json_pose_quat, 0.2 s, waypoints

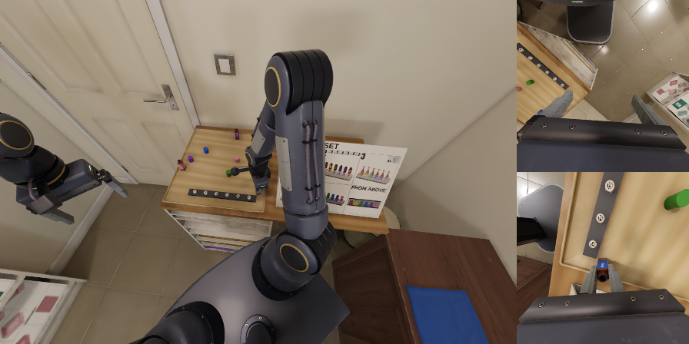R 354 -270 54, 0 0 -100, 95 -32 0, 20. L 413 167 324, 0 0 -100, 0 100 0, 110. Base. Head -35 55. Camera 31 -41 739, 47 -33 -82, -58 -82 0
{"right": {"position": [0.354, -0.270, 0.054], "rotation": [0.001, -0.812, -0.584, -0.002], "gripper": 0.020}, "left": {"position": [0.413, 0.167, 0.324], "rotation": [0.001, 0.000, -1.000, 0.000], "gripper": 0.110}, "base": [0.000, 0.000, 0.000], "head": [-0.615, 0.961]}

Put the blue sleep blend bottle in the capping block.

{"right": {"position": [0.356, -0.271, 0.086], "rotation": [0.001, -0.809, -0.587, -0.002], "gripper": 0.000}, "base": [0.000, 0.000, 0.001], "head": [-0.609, 0.960]}
